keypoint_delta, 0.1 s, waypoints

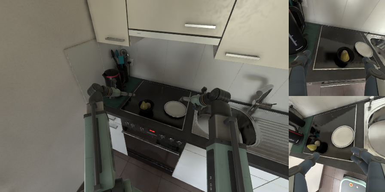R 270 506 532, -17 76 63, 91 36 -19, 80, tips 0 -53 146, 12 44 147, -12 44 147. L -135 517 652, 49 58 65, 86 -18 -49, 126, tips 0 75 145, 12 -74 147, -12 -74 147. Camera 748, 0 64 77, 100 0 0

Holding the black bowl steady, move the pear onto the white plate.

R392510554511518480476500493t500514500i500493500m500493500 L485590535527468428594458511
